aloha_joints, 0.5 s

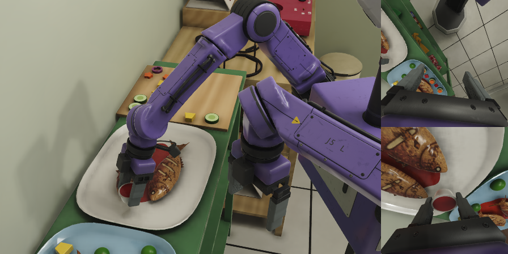R joints 145 -1 14 95 0 -38 11, 586 -135 60, 29 9 -95, -30 95 0, 55. L joints 155 41 62 111 -3 -114 119, 370 140 266, 0 0 -100, -37 93 0, 94. Torso joints 769. Base. Camera 589 638 844, -16 -78 -61, -98 21 0
[2.706, 0.710, 1.079, 1.942, -0.060, -1.987, 2.074, 1.00, 2.532, -0.013, 0.243, 1.664, 0.001, -0.668, 0.186, 0.59, 0.769, 0.000, 0.000, 0.000]

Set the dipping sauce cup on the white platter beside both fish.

[2.706, 0.712, 1.078, 1.943, -0.061, -1.986, 2.074, 1.00, 2.460, -0.050, 0.242, 1.655, -0.019, -0.582, 0.174, 0.57, 0.769, 0.000, 0.000, 0.000]
